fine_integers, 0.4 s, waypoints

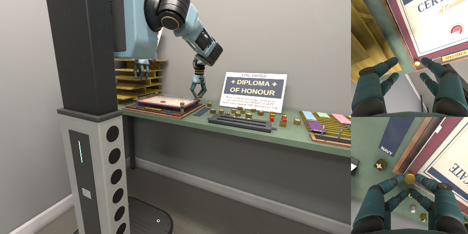R 598 -135 871, 6 5 -100, -59 81 0, 19, tips 19 -17 131, 19 18 131, -19 10 130, -19 -10 129. L 407 175 979, -4 12 -99, -40 -91 -9, 44, tips 18 31 131, 19 -30 131, -19 -31 131, -19 30 131. Base. Camera -515 -559 1074, 85 45 -29, 47 -88 2
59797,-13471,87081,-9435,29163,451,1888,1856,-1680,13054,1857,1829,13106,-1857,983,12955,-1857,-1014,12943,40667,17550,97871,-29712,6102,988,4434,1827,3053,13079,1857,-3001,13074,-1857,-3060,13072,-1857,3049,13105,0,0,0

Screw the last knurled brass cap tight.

59882,-13677,87104,-7408,29696,259,89,1854,1299,11315,1857,-2640,9997,-1857,-2634,10170,-1857,2656,10158,40640,17572,97874,-29712,6102,991,4474,1826,3074,13082,1857,-3028,13074,-1857,-3097,13076,-1857,3084,13109,25,-4,1
